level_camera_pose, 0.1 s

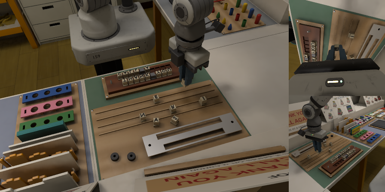R 92 473 473, 1 100 0, 53 -1 -85, 14. Camera 1349, -5 75 66, 100 6 0
R523618368501600500553499415014

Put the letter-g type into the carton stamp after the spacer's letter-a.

R514618378500600500543500410000
